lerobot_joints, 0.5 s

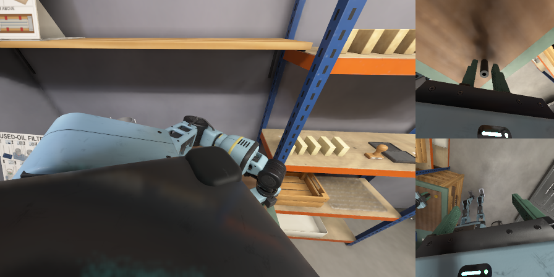R joints 147 43 -101 90 121 -109 49, 432 -259 483, 0 -1 -100, 0 -100 1, 110. L joints 74 52 -83 115 67 -82 152, 388 234 35, 0 -1 -100, 100 -2 0, 30. Torso joints 491. Base. Head 64 38. Camera 86 78 598, 34 71 -62, 90 -44 0
{"right_j1.pos": 146.6, "right_j2.pos": 42.9, "right_j3.pos": -101.0, "right_j4.pos": 89.7, "right_j5.pos": 121.2, "right_j6.pos": -108.6, "right_j7.pos": 48.7, "right_grip.pos": 100, "left_j1.pos": 74.2, "left_j2.pos": 51.9, "left_j3.pos": -82.9, "left_j4.pos": 114.8, "left_j5.pos": 66.9, "left_j6.pos": -82.1, "left_j7.pos": 152.2, "left_grip.pos": 28, "t1.pos": 491.4, "forward.pos": 0.0, "left.pos": 0.0, "turn_left.pos": 0.0, "pan.pos": 64.1, "tilt.pos": 38.0}

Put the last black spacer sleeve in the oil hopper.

{"right_j1.pos": 146.6, "right_j2.pos": 42.9, "right_j3.pos": -101.0, "right_j4.pos": 89.7, "right_j5.pos": 121.2, "right_j6.pos": -108.6, "right_j7.pos": 48.7, "right_grip.pos": 100, "left_j1.pos": 73.6, "left_j2.pos": 51.7, "left_j3.pos": -83.1, "left_j4.pos": 114.3, "left_j5.pos": 66.5, "left_j6.pos": -81.7, "left_j7.pos": 152.0, "left_grip.pos": 9, "t1.pos": 491.5, "forward.pos": -0.2, "left.pos": 0.0, "turn_left.pos": 0.0, "pan.pos": 64.0, "tilt.pos": 38.1}
